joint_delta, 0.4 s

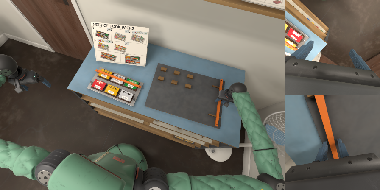R joints 112 84 -113 101 92 -88 24, 655 -672 31, 0 0 -100, 14 99 0, 30. L joints 126 87 -90 130 116 -115 68, 445 468 292, 0 0 -100, -34 94 0, 110. Torso joints 465. Base. Camera 214 -148 1000, 37 5 -93, 17 -99 2

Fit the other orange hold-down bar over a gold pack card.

R499500501498503501498481 B500500500
